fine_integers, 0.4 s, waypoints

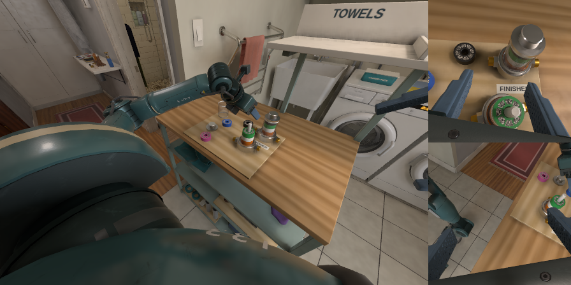R 380 -44 306, -26 74 -62, 77 55 34, 110. L 536 275 157, 68 -16 -72, -23 -97 0, 63. Base. Camera 91 56 438, 55 49 -68, 67 -74 0
38041,-4374,30561,-9264,-22138,-8671,11000,53605,27459,15669,28136,-3237,11397,6300,0,0,0

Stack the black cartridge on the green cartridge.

38043,-4370,30562,-9265,-22139,-8669,11000,61896,33857,7822,26602,-6055,11528,6300,2,1,0
